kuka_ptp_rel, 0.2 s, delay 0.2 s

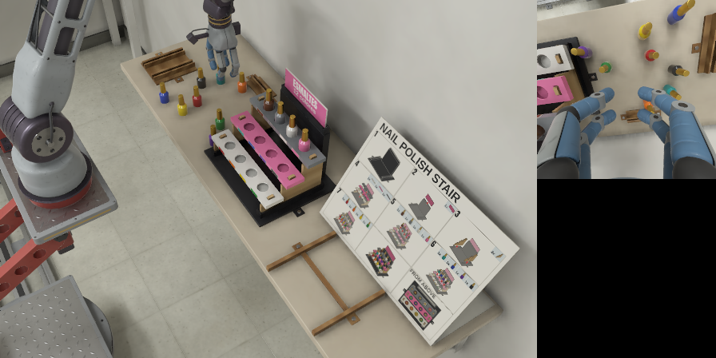R joints -8 26 107 -1 47 -73, 776 72 159, 0 -1 -100, 14 99 -1, 32, tips 18 -24 147, 18 24 147, -18 24 147, -18 -24 146. Torso joints 453. Base. Camera 186 -1072 1215, 35 54 -77, 84 -54 1

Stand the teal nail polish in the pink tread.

PTP_REL {A1 -3.77, A2 3.64, A3 -3.41, A4 0.02, A5 -0.33, A6 4.47}
GRIP(31.6)
